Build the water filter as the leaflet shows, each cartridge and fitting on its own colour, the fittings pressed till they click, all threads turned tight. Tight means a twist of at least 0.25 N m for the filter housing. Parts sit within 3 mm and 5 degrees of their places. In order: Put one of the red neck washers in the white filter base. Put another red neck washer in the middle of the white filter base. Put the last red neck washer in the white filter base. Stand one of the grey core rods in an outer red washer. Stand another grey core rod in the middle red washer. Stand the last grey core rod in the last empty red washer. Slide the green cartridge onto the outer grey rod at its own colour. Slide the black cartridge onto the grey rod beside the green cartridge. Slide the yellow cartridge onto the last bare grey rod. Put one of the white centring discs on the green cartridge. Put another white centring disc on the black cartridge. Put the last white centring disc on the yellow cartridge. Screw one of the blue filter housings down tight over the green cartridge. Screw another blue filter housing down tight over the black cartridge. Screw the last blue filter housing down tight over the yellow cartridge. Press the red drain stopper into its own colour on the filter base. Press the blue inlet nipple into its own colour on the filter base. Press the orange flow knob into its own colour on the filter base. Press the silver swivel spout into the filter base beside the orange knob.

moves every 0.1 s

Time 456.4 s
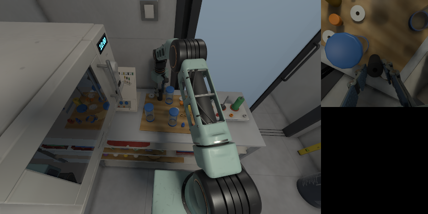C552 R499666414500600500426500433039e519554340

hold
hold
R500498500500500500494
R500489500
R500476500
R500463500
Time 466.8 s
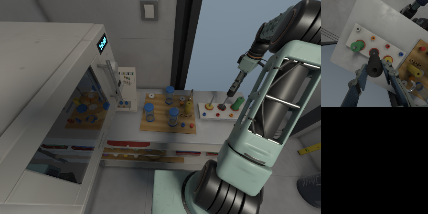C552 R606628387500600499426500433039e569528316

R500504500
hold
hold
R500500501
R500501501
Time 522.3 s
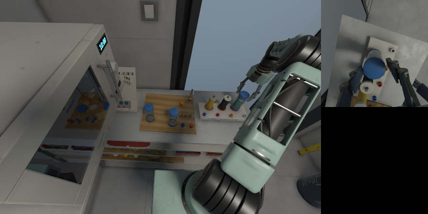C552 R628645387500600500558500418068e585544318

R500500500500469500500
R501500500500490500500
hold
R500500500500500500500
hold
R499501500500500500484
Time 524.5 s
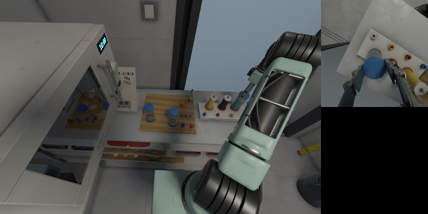C553 R628646387500600502420501439056e578543323

R500499498498552500500
R500499498499552500500
R499499498499552500500
R499499498499552501500e488505509
R499499498499552501500
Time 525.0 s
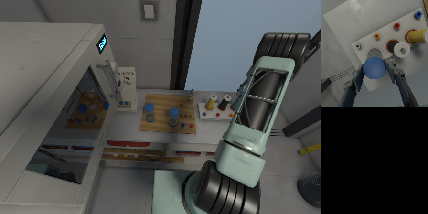C553 R628646387501600501406501535056e572544327

R499499498499551501500
R498499499499552501500
R498499499500552500500
R498499499500552500500
R498499499500553500500
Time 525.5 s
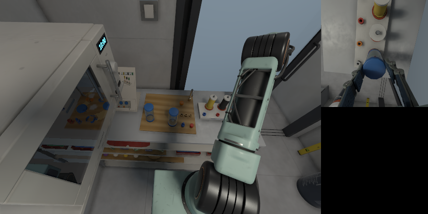C553 R628646387501600500468500595056e567547331

R498499500500551500500
R498499500500551500500
R498499500500552500500
R498499501500552500500
R499499501500551500500
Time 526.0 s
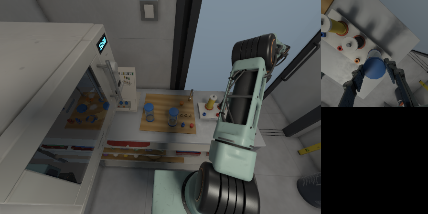C552 R628646387500600500570500572056e564550334

R499499501500551500500e491509507
R499499501500552500500
R499499501500553500500
R500499501500552500500
R500499501499552500500
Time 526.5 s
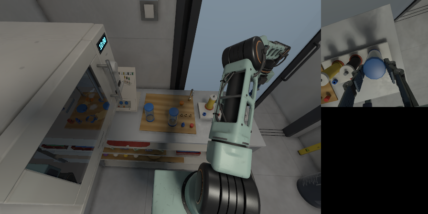C552 R628646387500600500598501481056e560554338

R500498501499552500500
R500498501500548499500
R500498501500529499500
R500498501500510499500
hold
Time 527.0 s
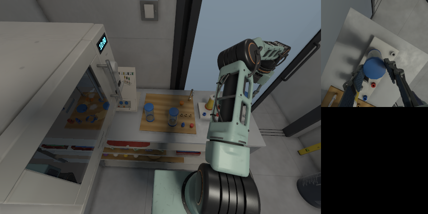C552 R628646387499600500565501424056e558557339

hold
R500498501500499499512
hold
R500500500
hold
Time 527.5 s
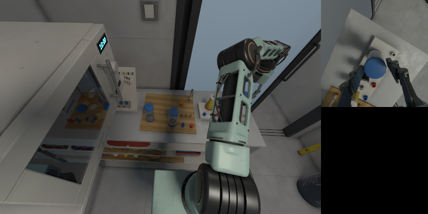C552 R628645388500600500566500425068e558556339

R500501499500496500500
R500500499500478500500
R500500500500459500500e503497499
R500500500499449500500
R499501500499449500500
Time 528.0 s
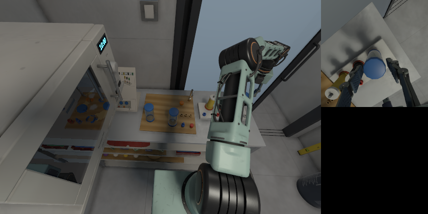C552 R628646387500600500595500468068e559555338

R499500500500448501500
R500499500500448501500
R500499500500448500500
R499500500500448500500
R500500499500448500500
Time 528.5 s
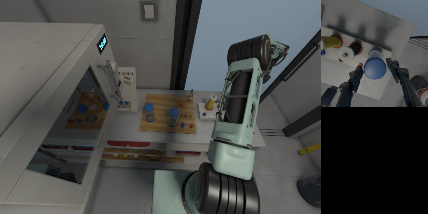C552 R628646388500600500584500554068e563551335

R500500499500448501500
R500500499500448501500e506496495
R500500500500449500500
R500500500500448500500
R501500499500448501500
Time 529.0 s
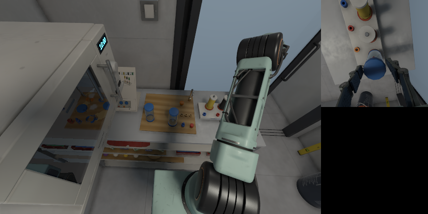C552 R628646387500600500491500600068e567548332

R500500499500448501500
R500500500500447500500
R500500500500448500500
R501500499500449501500
R501500499500448501500
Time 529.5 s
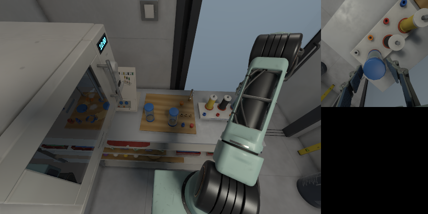C552 R628646387500600500416501555068e572545328

R500500500501448500500
R500500500501449500500
R501500500500448500500
R501500500500448500500e508499495
R500500500500449501500
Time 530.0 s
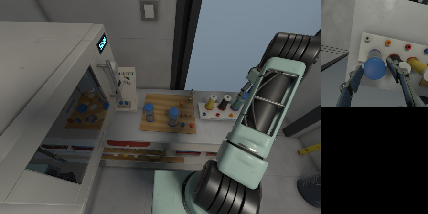C552 R628646387500600500413500451068e577544324

R500500500500448501500
R501500501500448500500
R500500501501449500500
R500500500501448500500
R500500500500448500500
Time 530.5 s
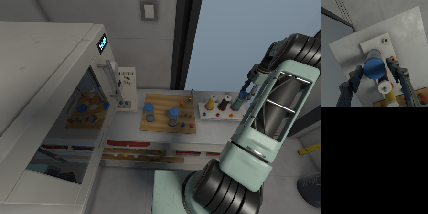C552 R629646387500600500493500400068e583544320

R500500501500448500500
R500500501500448501500
R499500500501451501500
R499501500501470500500
R500500500
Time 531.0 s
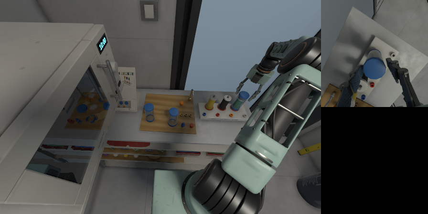C552 R628646388500600500570500428068e588545317

R500500500500499500500
hold
R500500500
R500500500500500500481
hold
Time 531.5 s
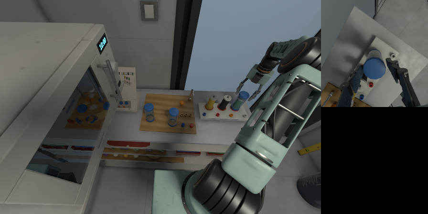C552 R629646388500600500572500431067e588545317

hold
hold
R500500500
hold
R500500500500504500493
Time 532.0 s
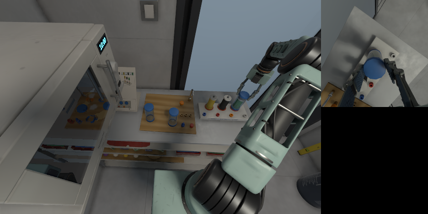C552 R628646388500600500572500431056e588545317

R500500500500523500500
R500500500499543500500
R500500499499551500500
R500500499499553500500e487498509
R500500499499553500500
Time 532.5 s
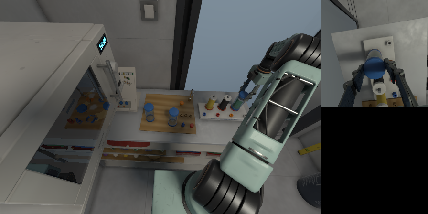C552 R628646387500600501495501400056e583544320

R500500499499553500500
R500500499499553500500
R500500499498554500500
R500500499498553500500
R500500499498553500500
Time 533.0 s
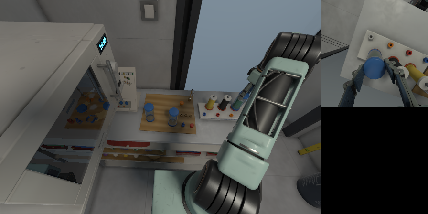C552 R628646387501600501418501443056e578543323

R500500499498553501500
R500500499499552501500
R499500499499554501500
R499500499499553501500
R499500499499553501500
